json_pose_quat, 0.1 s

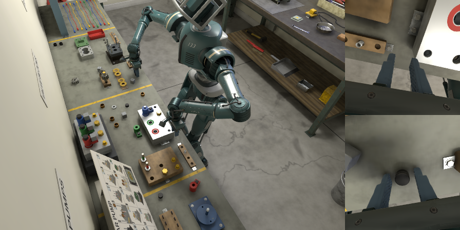R 329 -329 14, 0 0 -100, 0 -100 0, 40. L 345 317 94, -1 -1 -100, 1 -100 1, 26. Base. Camera 729 1041 1160, -30 -59 -75, -90 44 1
{"right": {"position": [0.329, -0.329, 0.014], "rotation": [0.002, 1.000, 0.000, -0.001], "gripper": 0.040}, "left": {"position": [0.345, 0.317, 0.094], "rotation": [0.003, 1.000, 0.004, -0.006], "gripper": 0.026}, "base": [0.000, 0.000, 0.000]}

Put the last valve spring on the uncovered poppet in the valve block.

{"right": {"position": [0.329, -0.330, 0.015]}, "left": {"position": [0.338, 0.373, 0.081]}}
